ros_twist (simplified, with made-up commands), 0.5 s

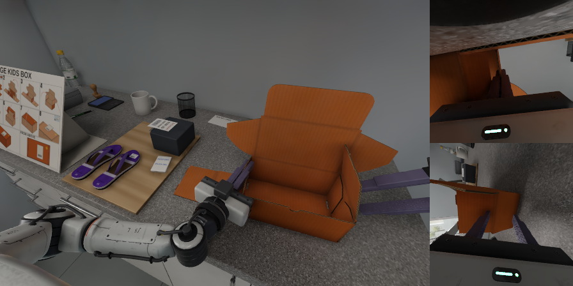R 514 -157 92, -11 81 -58, 7 -58 -81, 66. L 526 109 72, 99 -13 -5, 13 99 0, 2. Base. Head 25 38. Camera 148 37 445, 71 33 -61, 42 -91 0

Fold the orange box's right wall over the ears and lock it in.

right_twist: {linear: {x: -0.012, y: 0.080, z: -0.016}, angular: {x: -0.45, y: -0.06, z: 0.00}}
right_gripper: {position: 0.056}
left_twist: {linear: {x: 0.000, y: 0.000, z: 0.000}, angular: {x: 0.00, y: 0.00, z: 0.00}}
left_gripper: {position: 0.000}
cmd_vel: {linear: {x: 0.000, y: 0.000}, angular: {z: 0.000}}
head: {pan: 0.00, tilt: 0.00}
